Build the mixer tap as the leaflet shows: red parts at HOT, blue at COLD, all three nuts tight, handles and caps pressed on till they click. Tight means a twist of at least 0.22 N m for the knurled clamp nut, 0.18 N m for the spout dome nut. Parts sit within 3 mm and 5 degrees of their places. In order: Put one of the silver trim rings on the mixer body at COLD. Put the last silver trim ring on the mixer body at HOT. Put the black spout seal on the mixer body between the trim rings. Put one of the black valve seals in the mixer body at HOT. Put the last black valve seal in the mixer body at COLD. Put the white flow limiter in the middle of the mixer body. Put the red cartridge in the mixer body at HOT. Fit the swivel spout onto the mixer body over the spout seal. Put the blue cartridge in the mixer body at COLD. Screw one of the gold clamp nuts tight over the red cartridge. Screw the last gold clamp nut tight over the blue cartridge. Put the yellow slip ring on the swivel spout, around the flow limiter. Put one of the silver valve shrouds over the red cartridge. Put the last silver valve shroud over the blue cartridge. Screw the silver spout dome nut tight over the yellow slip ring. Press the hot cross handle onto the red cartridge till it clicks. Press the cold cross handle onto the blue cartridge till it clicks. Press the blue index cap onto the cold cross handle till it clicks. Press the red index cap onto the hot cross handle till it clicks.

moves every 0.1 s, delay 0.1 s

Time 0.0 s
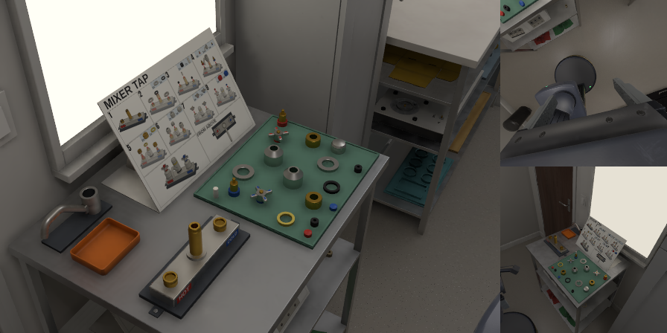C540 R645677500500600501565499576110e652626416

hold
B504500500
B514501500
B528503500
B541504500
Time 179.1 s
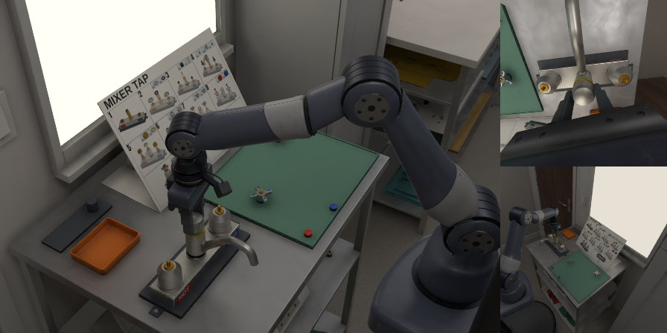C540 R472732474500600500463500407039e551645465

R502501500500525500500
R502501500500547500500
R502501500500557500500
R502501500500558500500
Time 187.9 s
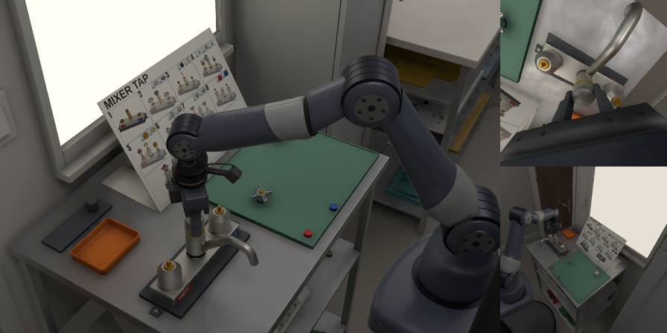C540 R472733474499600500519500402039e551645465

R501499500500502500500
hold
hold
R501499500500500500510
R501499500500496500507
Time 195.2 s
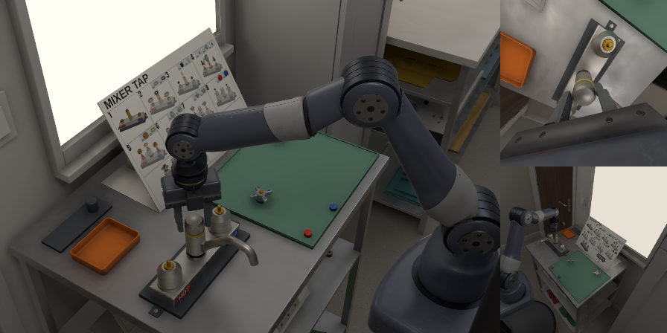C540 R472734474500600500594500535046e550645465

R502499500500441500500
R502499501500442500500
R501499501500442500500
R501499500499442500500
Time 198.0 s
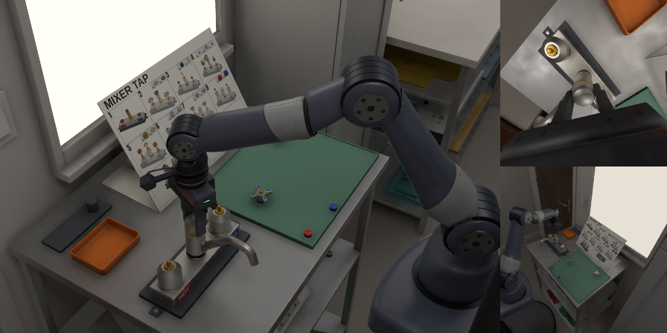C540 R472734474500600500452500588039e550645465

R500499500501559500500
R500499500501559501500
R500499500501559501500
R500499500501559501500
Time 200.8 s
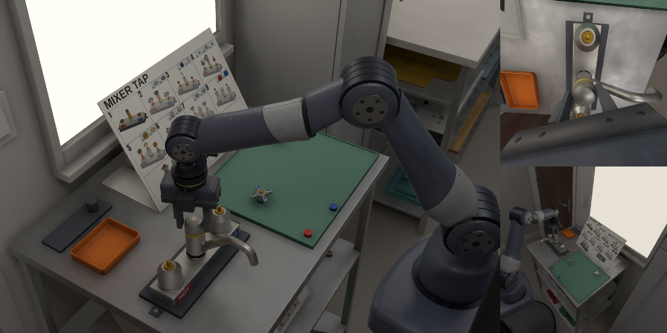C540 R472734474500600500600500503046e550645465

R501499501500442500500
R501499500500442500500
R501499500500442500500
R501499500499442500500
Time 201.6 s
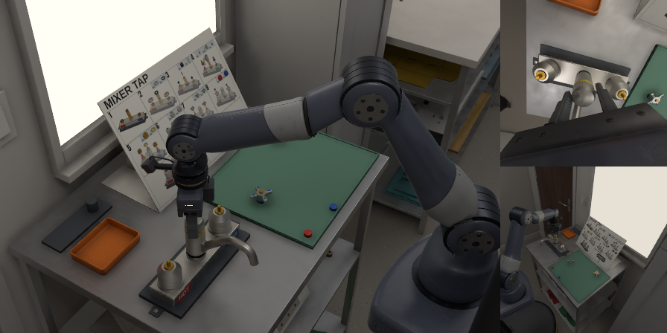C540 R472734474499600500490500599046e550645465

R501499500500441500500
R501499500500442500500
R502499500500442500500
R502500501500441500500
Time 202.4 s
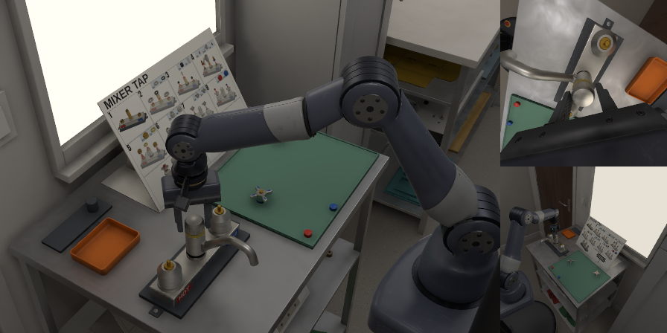C540 R472734474500600500404500471046e550645465

R501499500500466500500
R502499500500488500500
hold
R501499500500504501500
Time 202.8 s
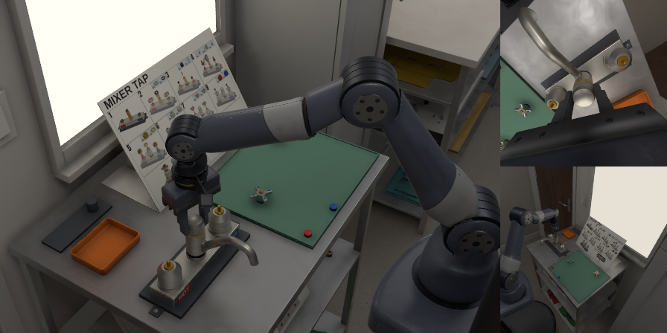C540 R472734474500600500424500435039e550645465

R500499500500523501500
R500499500500543501500
R501499500500552501500
R501499500500554500500
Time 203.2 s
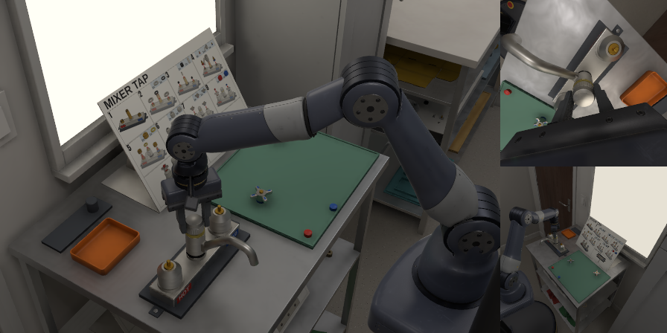C540 R472734474500600500404500472039e550645465

R501499500500554500500
R501499500500553500500
R501499500500553500500
R501499500501554500500
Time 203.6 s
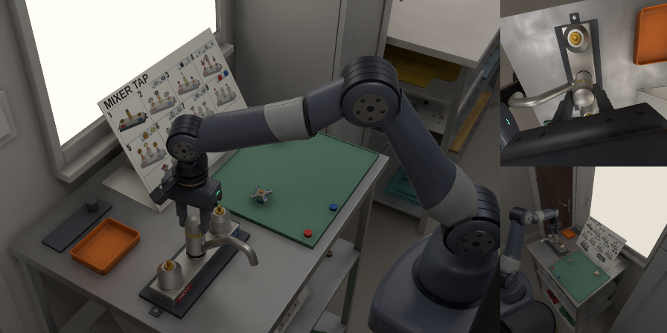C540 R472734474500600500413500550039e550645465

R501499500501554500500
R501499500500553501500
R501499500500553501500
R501499500501553500500
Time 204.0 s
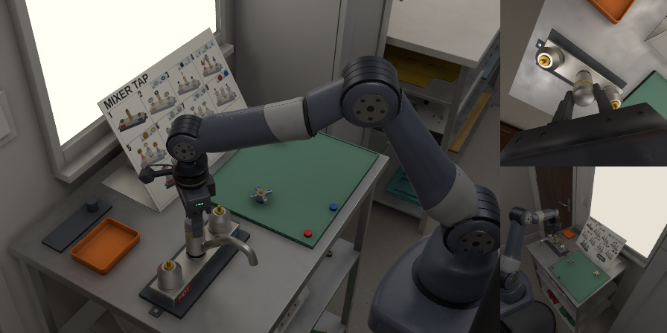C540 R472734474499600500476500597039e550645465

R501499500501554500500
R501499500501554500500
R501499500501553500500
R501499500501553500500
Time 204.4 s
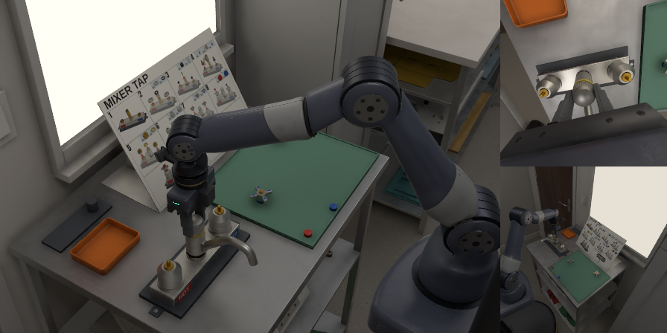C540 R472734474499600500554500584039e550645465

R501499500501553500500
R501499500501552500500
R501499500500548500500
R501499500500544500500
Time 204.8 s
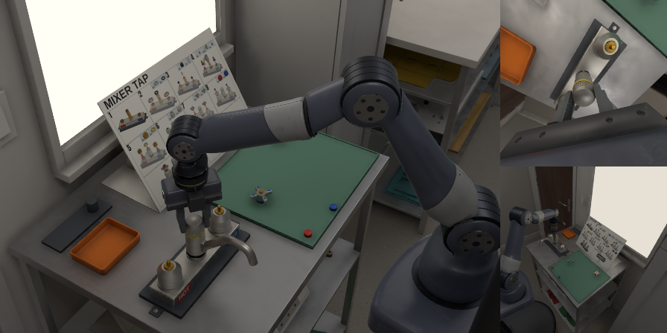C540 R472734474499600500598500522039e550645465

R501499500500541500500
R501499500500539500500
R501499500500540500500
R501499500500539500500
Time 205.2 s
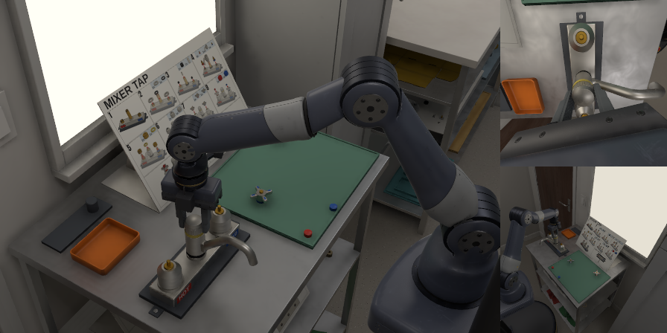C540 R472734474499600500593501463040e550645465

R501499500500525500500
R501499500500509500500
hold
hold
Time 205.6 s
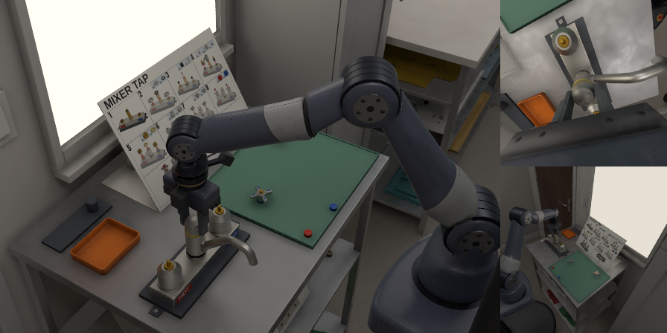C540 R472734474499600500579501439039e550645465

R501499501500502500513
hold
hold
hold
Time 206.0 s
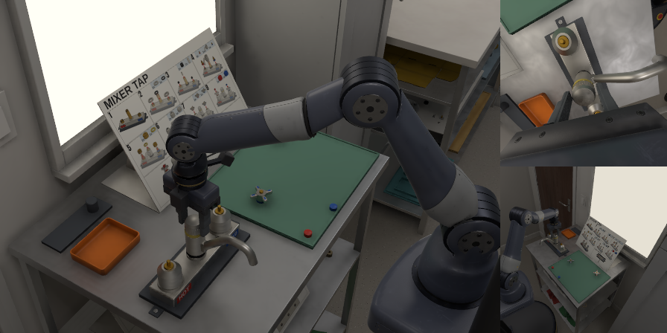C540 R472734474499600500578501437052e550645465

R502497500500500500500
R502487501500499500500
R503476505500497500500
R510474520500491500500
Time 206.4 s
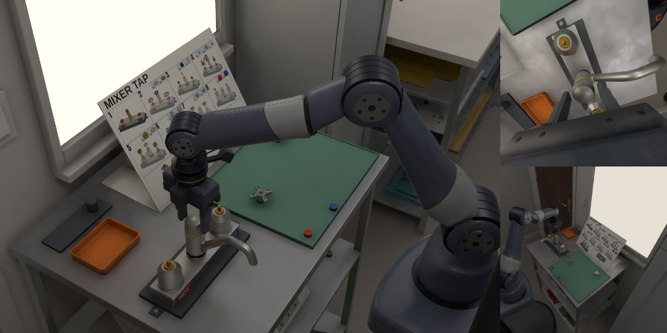C540 R472731475500600500579500438052e551645465

R517479536500484500496
R523490549500479500500
R526498557500476500500
R528504560500474500500
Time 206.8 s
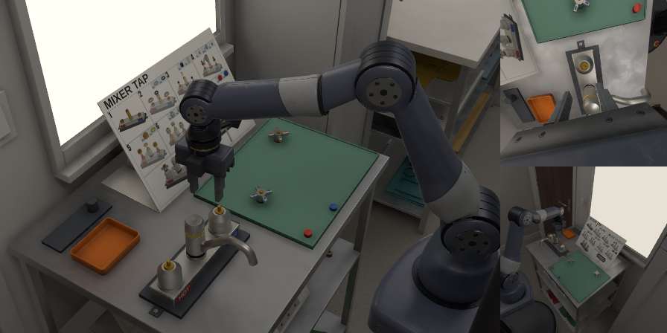C540 R480724492499600500592501461048e557641470

R527507558500475500500
R527510558500475500500
R527511559500475500500
R527513559501474500500
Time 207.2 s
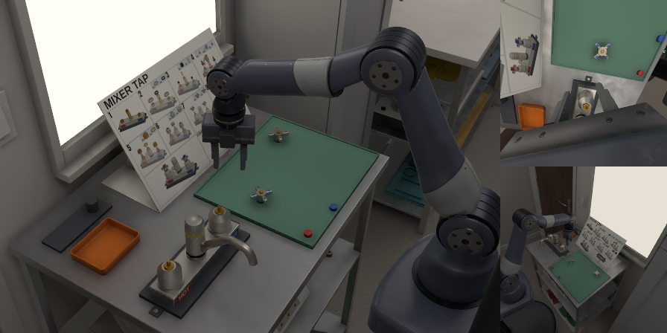C540 R491728517499600500600501498048e562640480

R526514558501475500500
R526515557501475500500
R527516558501475500500
R526517558500475500500
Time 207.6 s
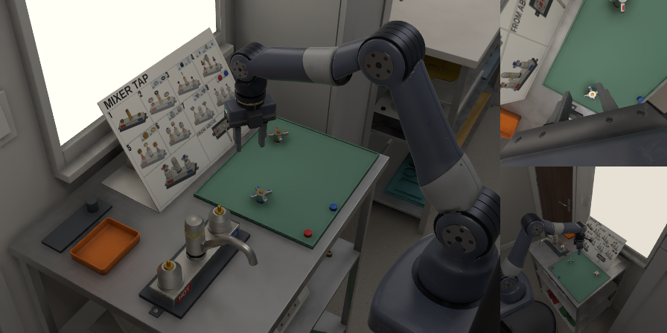C540 R503734543499600501594501535048e564643492

R525518556500475500500
R526520556501475500500
R526520555501476500500
R522519548501480500500
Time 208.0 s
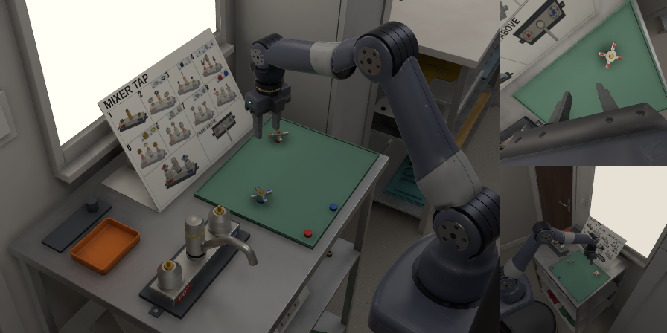C540 R515744570499600500572500570048e565653510

R518518539501483500500
R512515526501488500500
R508512516501493500500
R504507507501496500500
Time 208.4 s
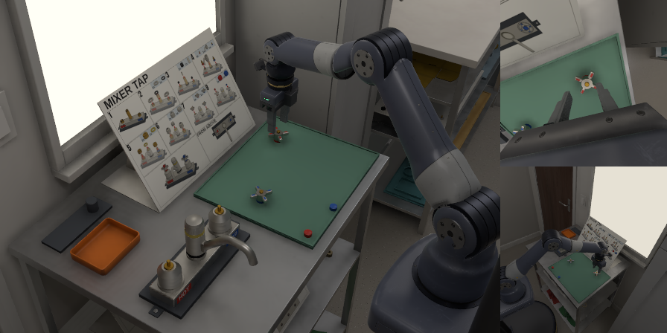C540 R521750583499600501558500581048e566659517

hold
hold
hold
hold
hold
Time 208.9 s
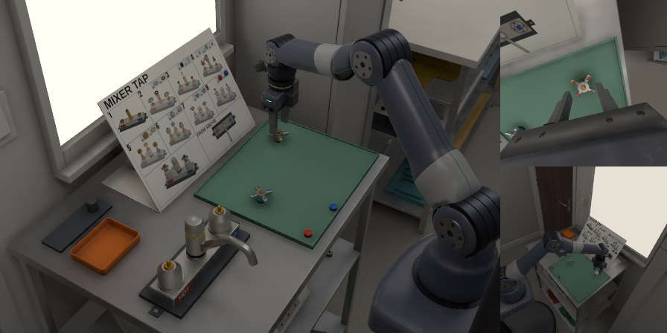C540 R522752584500600501556499583048e566661519

hold
R500499499
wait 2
R501499499
hold
R501502499
R501508499
R501514499
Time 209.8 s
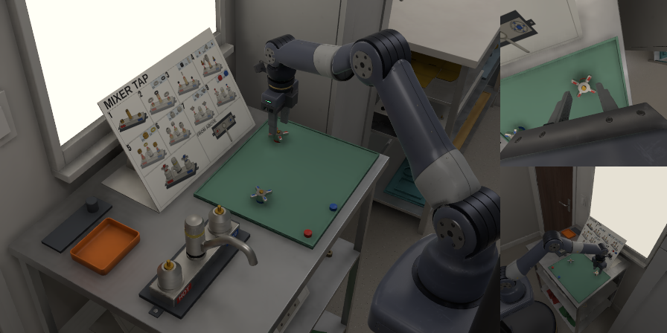C540 R521753584500600501556499583048e566661519

R501516500
R501514500
R501510500
R501506499
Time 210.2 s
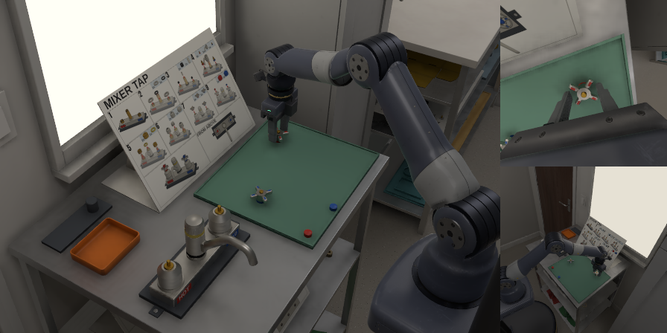C540 R521760584500600501556499583048e565664521

hold
hold
R500499500500500500469
hold
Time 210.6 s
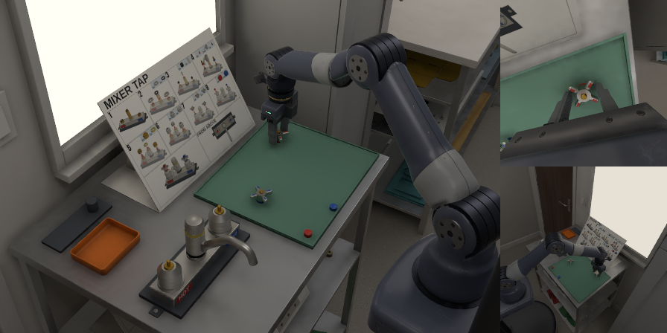C540 R521760584500600501556499583048e564664521

hold
R501499499
hold
hold
hold
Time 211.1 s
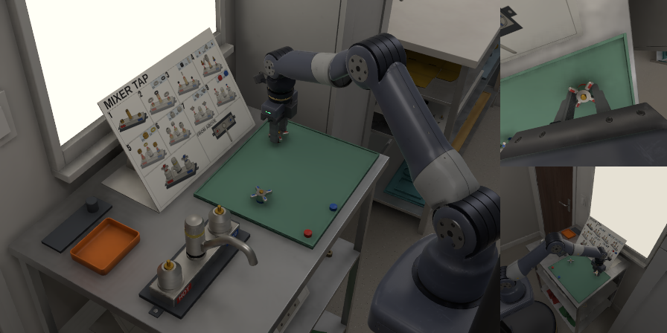C540 R521760584500600501556499583033e564664521

hold
R497490492500502500500
R493481482500503500500
R486474467500505500500
R481472456500508500500
R477472449500508500500
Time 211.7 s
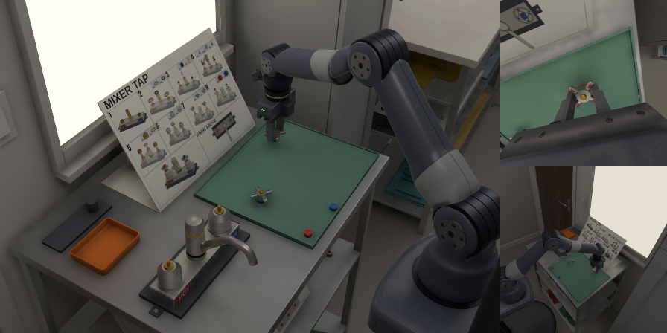C540 R518754576500600501560499580033e564658515

R477474447499508500500
R476475446499509500500
R476476447500509500500
R476477447500509500500
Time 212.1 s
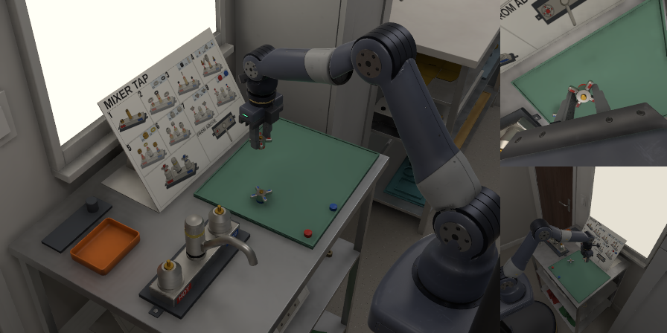C540 R507743553500600501570499572033e563648501

R476478446499509500500
R476479445499509500500
R476480445500509501500
R476481444500509501500
